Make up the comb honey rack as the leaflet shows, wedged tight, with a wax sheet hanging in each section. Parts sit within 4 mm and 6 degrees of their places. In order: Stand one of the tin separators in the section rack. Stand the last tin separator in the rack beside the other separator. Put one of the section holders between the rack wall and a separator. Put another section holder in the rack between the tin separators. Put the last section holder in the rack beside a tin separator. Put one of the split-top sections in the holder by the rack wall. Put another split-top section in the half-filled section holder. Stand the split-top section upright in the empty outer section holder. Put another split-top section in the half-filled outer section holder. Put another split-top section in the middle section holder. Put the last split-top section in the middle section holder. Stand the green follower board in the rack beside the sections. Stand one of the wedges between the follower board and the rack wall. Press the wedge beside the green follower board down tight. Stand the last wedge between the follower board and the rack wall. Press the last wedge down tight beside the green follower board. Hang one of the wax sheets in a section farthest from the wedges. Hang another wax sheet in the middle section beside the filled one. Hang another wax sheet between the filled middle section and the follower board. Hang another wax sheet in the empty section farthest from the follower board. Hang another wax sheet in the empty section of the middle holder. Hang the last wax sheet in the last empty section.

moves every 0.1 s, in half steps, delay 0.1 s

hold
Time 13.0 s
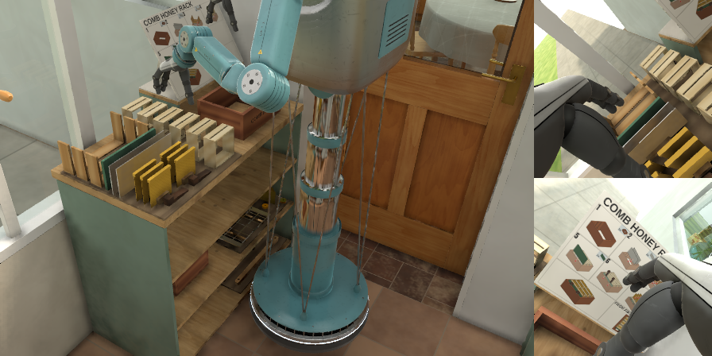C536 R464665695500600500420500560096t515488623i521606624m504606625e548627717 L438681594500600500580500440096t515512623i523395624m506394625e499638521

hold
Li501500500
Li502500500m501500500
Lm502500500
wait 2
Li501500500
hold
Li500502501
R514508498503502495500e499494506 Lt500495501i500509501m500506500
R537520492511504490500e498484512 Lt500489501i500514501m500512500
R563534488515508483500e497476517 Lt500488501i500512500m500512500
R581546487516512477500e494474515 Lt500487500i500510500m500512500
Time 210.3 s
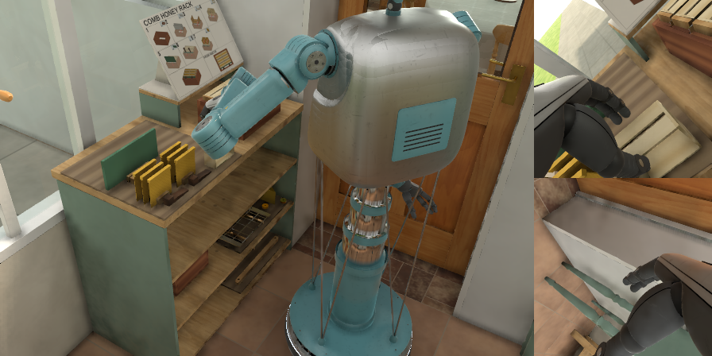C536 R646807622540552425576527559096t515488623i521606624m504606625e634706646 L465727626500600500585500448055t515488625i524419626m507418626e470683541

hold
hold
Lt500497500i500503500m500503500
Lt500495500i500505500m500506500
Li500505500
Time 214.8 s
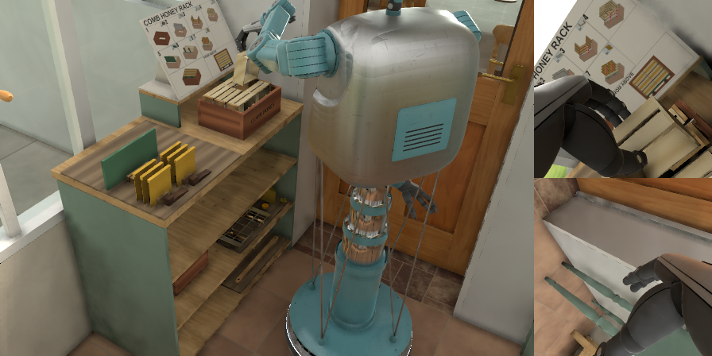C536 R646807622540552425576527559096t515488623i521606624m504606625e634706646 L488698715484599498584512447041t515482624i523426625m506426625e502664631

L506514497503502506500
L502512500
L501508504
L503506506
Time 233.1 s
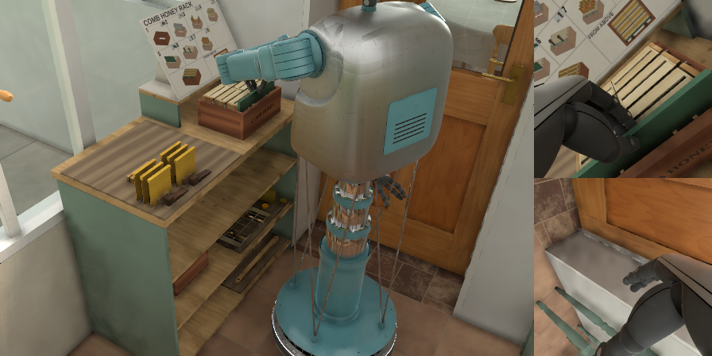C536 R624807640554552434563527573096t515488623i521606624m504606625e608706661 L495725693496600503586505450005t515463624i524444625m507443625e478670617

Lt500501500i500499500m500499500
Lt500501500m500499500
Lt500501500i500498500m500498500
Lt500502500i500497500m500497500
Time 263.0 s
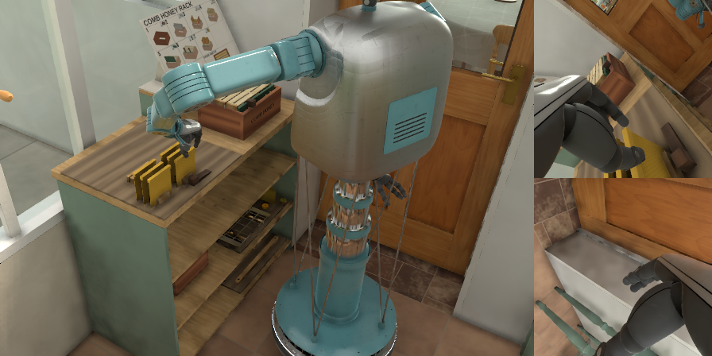C536 R624806640554552434563527573096t515488623i521606624m504606625e607706662 L447725591497597526450521416020t515478625i515429626m506457574e458636513

hold
L500504500
L500522500
L500544500
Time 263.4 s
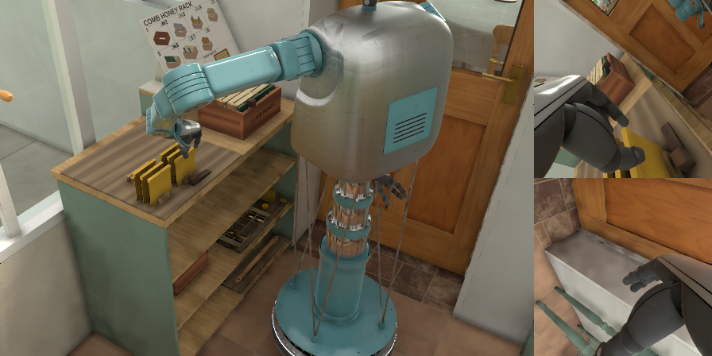C536 R624806640554552434563527573096t515488623i521606624m504606625e607706662 L447725591497597526449521416020t515478625i515429626m506457574e458636513

L500562500
L502574500
L502576500
L500574500498500502500
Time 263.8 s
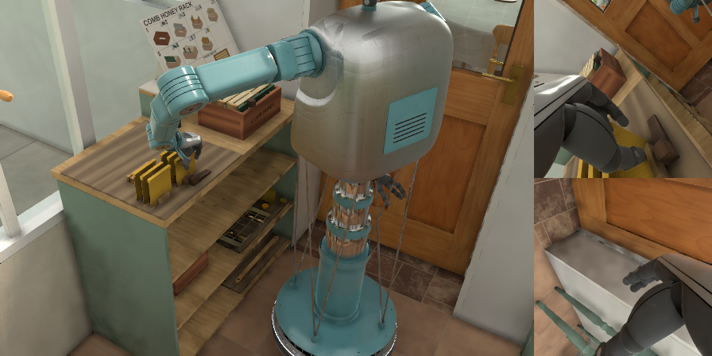C536 R624806640554552434563527573096t515488623i521606624m504606625e607706662 L447738591498597526449521416020t515478625i515429626m506457574e454642519

L500558500
L500540500
L500520500
hold
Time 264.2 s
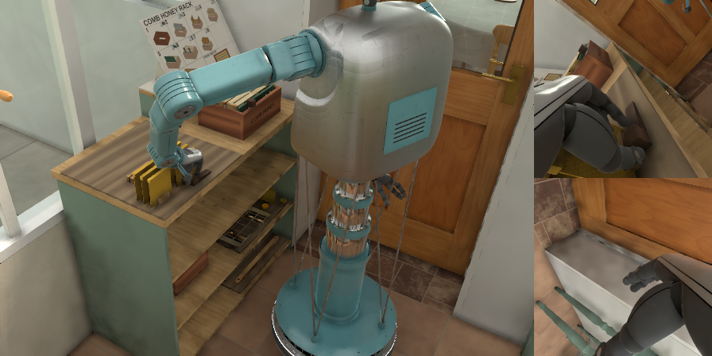C536 R624806640554552434563527573096t515488623i521606624m504606625e607706662 L447750591497597525449521416020t515478625i515429626m506457574e450648527

L500500500
Lt500495500i500503500
Lt500493500i500505500
Li500506500
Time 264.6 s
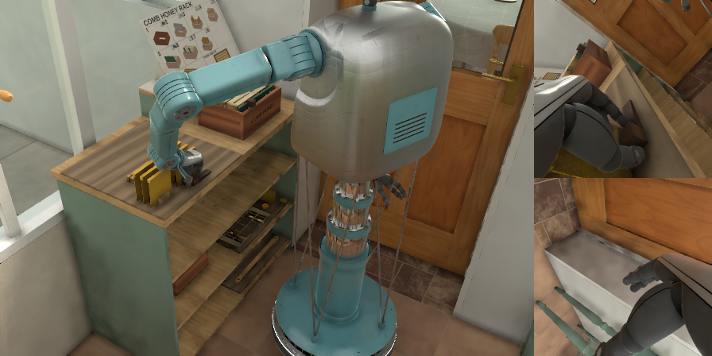C536 R624806640554552434563527573096t515488623i521606624m504606625e607706662 L447751591497597525449520416017t515475625i515430626m506457574e450649527

Lt500494500i500506500
Lt500495500i500506500
Lt500498499i500503499
Lt501493497i501508497m500500498
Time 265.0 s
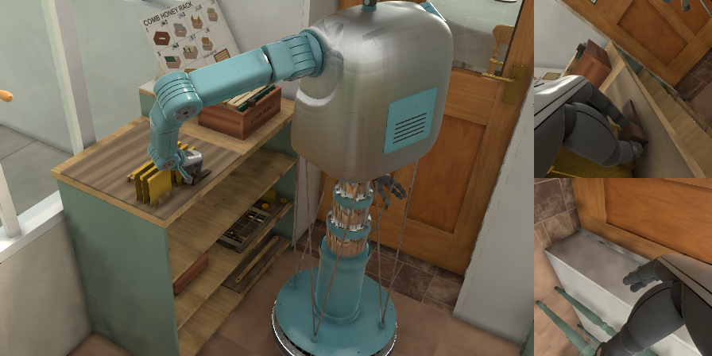C536 R624806640554552434563527573096t515488623i521606624m504606625e607706662 L447751591497597525449520416010t515471625i515434626m506457574e450649527

Lt501488496i502512496m500500497
Lt502487496i502512496m500500497
Lm500500497
Lm500500497
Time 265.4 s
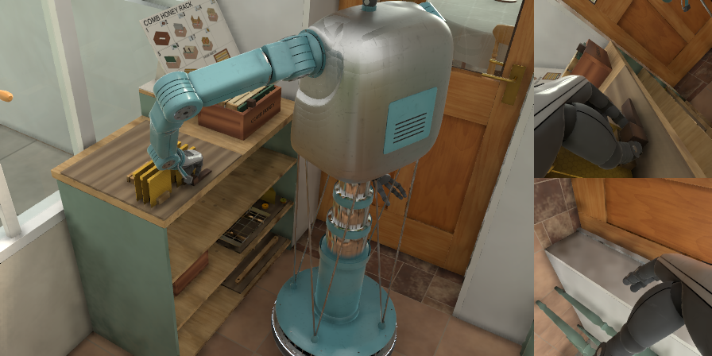C536 R624806640554552434563527573096t515488623i521606624m504606625e607706662 L447751591497597525449520416009t515470624i516436625m506457571e450649527

Lt501487497m500500497
L500496500m500500497
L500478500
L500454500m500500497
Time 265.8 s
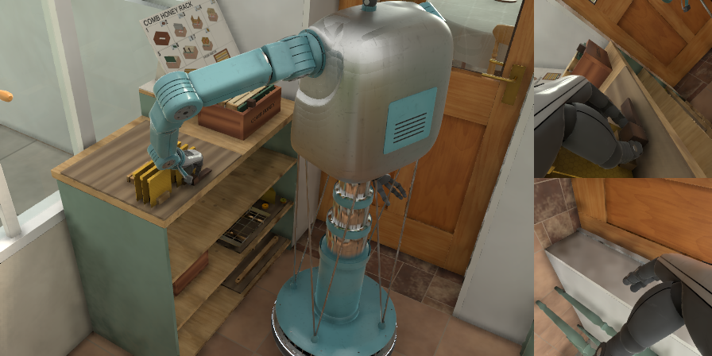C536 R624806640554552434563527573096t515488623i521606624m504606625e607706662 L447750591497597525449520416009t515470624i516436625m506456567e450649527

L500426500
L502406502t501487496m500500497
L508396511501502504500
L516400524500508510500
